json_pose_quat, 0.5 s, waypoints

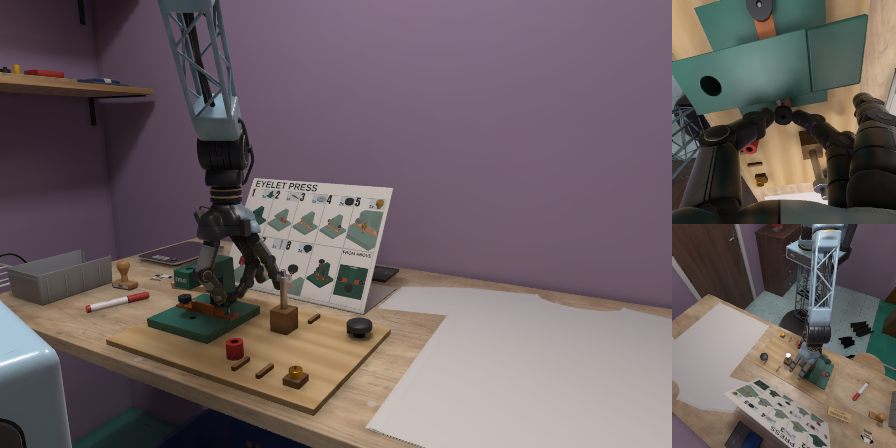R 640 475 89, 0 0 -100, 100 -2 0, 22, tips 0 -25 176, 30 98 176, 0 21 178, -30 98 175. Base. Camera 140 -244 405, 73 65 -21, 66 -75 0
{"arm": {"position": [0.640, 0.475, 0.089], "rotation": [0.002, -0.716, -0.698, 0.002], "gripper": 0.022, "thumb": [0.000, -0.025, 0.176], "index": [0.030, 0.098, 0.176], "middle": [0.000, 0.021, 0.178], "ring": [-0.030, 0.098, 0.175]}, "base": [0.000, 0.000, 0.000]}

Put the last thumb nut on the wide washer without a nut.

{"arm": {"position": [0.639, 0.482, 0.078], "gripper": 0.007, "thumb": [0.000, -0.016, 0.173], "middle": [0.000, 0.005, 0.172], "ring": [-0.030, 0.098, 0.176]}}
